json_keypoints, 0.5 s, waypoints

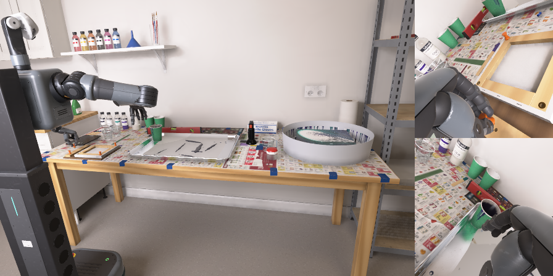R 538 -239 223, 0 2 -100, 100 2 0, 96, tips 17 -13 122, 29 104 124, 6 107 125, -18 107 121. L 511 229 72, 7 -3 -100, -82 57 -7, 3, tips 16 -38 122, 24 -57 125, 6 -58 125, -14 -42 56. Base. Camera -928 -974 603, 93 19 -31, 18 -98 -6
{"right": {"points": [538.0, -242.1, 343.4, 479.6, -240.2, 223.6, 595.6, -238.3, 223.3], "thumb": [16.8, -12.7, 121.9], "index": [28.9, 104.1, 124.2], "middle": [5.6, 107.1, 124.6], "ring": [-18.0, 106.9, 121.1]}, "left": {"points": [502.5, 232.5, 191.9, 501.0, 235.3, 71.3, 520.0, 222.0, 73.0], "thumb": [15.6, -37.8, 122.1], "index": [24.4, -56.8, 124.5], "middle": [5.6, -58.3, 124.7], "ring": [-13.5, -42.4, 56.5]}, "base": [0.0, 0.0, 0.000]}

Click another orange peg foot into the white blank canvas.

{"right": {"points": [537.8, -242.3, 343.5, 479.4, -240.3, 223.7, 595.4, -238.4, 223.4], "thumb": [16.7, -12.7, 122.2], "index": [28.6, 105.5, 123.9], "middle": [5.6, 107.0, 124.6], "ring": [-18.0, 106.8, 121.1]}, "left": {"points": [455.3, 182.2, 198.3, 455.0, 184.1, 77.9, 471.3, 172.6, 79.3], "thumb": [25.6, -81.8, 93.1], "index": [22.4, -29.8, 110.5], "middle": [5.6, -31.3, 107.7], "ring": [-13.4, -43.3, 56.2]}}
